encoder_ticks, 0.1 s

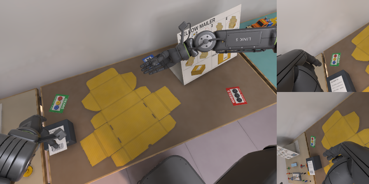R joints 95 66 -105 113 -47 24 -93, 510 -110 342, 1 100 5, 59 3 -80, 81, tips 13 -10 103, 18 89 104, 3 90 105, -11 90 102, -24 88 86. L joints 110 71 -103 122 69 -69 56, 499 272 327, 0 0 -100, -100 0 0, 60, tips 13 11 103, 13 -88 104, 5 -36 63, -9 -34 55, -18 -33 51. Torso joints 773. Base. Camera 245 107 793, 39 -25 -89, -58 -81 -3
3127,2796,856,3332,1514,2322,991,81,13,-10,103,18,89,104,3,90,105,-11,90,102,-24,88,86,3297,2855,881,3435,2831,1262,2681,60,13,11,103,13,-88,104,5,-36,63,-9,-34,55,-18,-33,51,773,0,0,2048

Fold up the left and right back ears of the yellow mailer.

2953,2819,906,3314,1803,2074,1168,81,13,-10,103,18,89,104,3,90,105,-11,90,102,-24,88,86,3299,2854,882,3435,2833,1261,2680,60,13,10,103,14,-89,104,5,-36,63,-8,-33,56,-18,-33,51,772,0,0,2048
